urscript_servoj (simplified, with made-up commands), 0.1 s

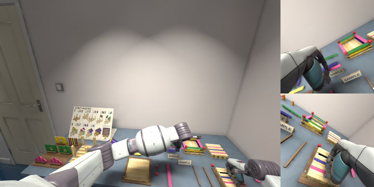R joints 67 15 -41 70 37 -62 2, 891 -38 29, 1 0 -100, 88 48 0, 0, tips 24 45 134, 27 69 135, 9 54 85. L joints 66 39 -47 98 20 -99 78, 787 285 123, 1 0 -100, -73 -69 -1, 0, tips 24 -45 133, 28 -69 135, 9 -55 85. Torso joints 499. Base. Camera 172 63 713, 71 64 -30, 67 -74 0
right: servoj([1.1643, 0.2704, -0.7189, 1.2205, 0.6410, -1.0908, 0.0415])
right: rq_move(255)
right: set_thumb([0.024, 0.045, 0.134])
right: set_index([0.027, 0.069, 0.135])
right: set_middle([0.009, 0.054, 0.085])
left: servoj([1.1519, 0.6754, -0.8156, 1.7191, 0.3507, -1.7270, 1.3621])
left: rq_move(255)
left: set_thumb([0.024, -0.045, 0.133])
left: set_index([0.028, -0.069, 0.135])
left: set_middle([0.009, -0.055, 0.085])
set_torso([0.499])
set_base([0.000, 0.000, 0.0000])

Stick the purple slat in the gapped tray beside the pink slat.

right: servoj([1.1639, 0.2701, -0.7195, 1.2182, 0.6408, -1.0896, 0.0406])
right: set_thumb([0.025, 0.047, 0.133])
right: set_index([0.027, 0.067, 0.134])
right: set_middle([0.009, 0.054, 0.086])
left: servoj([1.1521, 0.6749, -0.8158, 1.7180, 0.3506, -1.7266, 1.3618])
left: set_thumb([0.024, -0.047, 0.132])
left: set_index([0.028, -0.066, 0.134])
